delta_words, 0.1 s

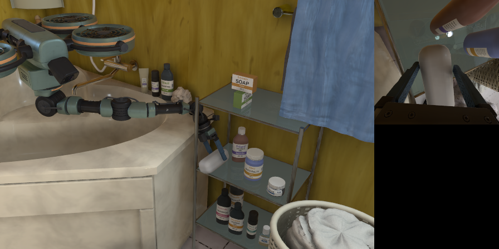R 142 837 1270, 43 88 -19, 52 -42 -74, 74. Camera 884, 0 47 88, 100 -1 0

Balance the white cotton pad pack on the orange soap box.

R right 7 near 8 cw 3 tipright 2 close 1
